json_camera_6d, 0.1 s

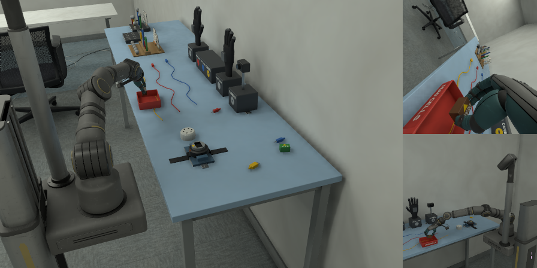R -265 -205 1740, 30 66 69, -22 -65 72, 30, tips 12 17 104, 16 60 105, 3 60 105. Base. Camera 795, -4 -85 -52
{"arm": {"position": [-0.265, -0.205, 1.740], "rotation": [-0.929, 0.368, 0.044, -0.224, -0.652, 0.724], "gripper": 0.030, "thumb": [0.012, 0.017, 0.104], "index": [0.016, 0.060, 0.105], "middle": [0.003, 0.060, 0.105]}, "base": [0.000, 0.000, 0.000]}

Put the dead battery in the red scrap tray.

{"arm": {"position": [-0.265, -0.204, 1.741], "rotation": [-0.928, 0.369, 0.045, -0.224, -0.652, 0.724], "gripper": 0.015, "thumb": [0.015, 0.050, 0.091], "index": [0.017, 0.038, 0.097], "middle": [0.004, 0.048, 0.101]}, "base": [0.000, 0.000, 0.000]}
